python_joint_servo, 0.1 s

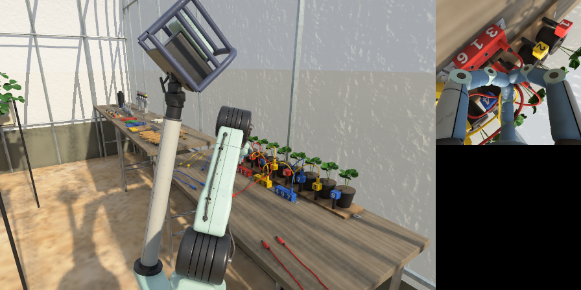R joints -52 27 80 -43 23 46, 505 546 99, 56 46 -69, 59 36 72, 0, tips 0 -7 131, 9 3 134, -8 3 134. Torso joints 68. Base. Camera -275 -479 561, 50 81 -30, 85 -52 -1
arm.servo_j([-0.900, 0.479, 1.390, -0.748, 0.394, 0.805])
arm.gripper.move(0.000)
arm.move_thumb(0.000, -0.007, 0.131)
arm.move_index(0.009, 0.003, 0.134)
arm.move_middle(-0.008, 0.003, 0.134)
torso.move(0.068)
base.move(0.000, 0.000, 0.000)

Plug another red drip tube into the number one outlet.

arm.servo_j([-0.891, 0.505, 1.384, -0.800, 0.366, 0.848])
arm.gripper.move(0.016)
arm.move_thumb(0.000, 0.008, 0.118)
arm.move_index(-0.017, -0.010, 0.107)
arm.move_middle(0.018, -0.010, 0.107)
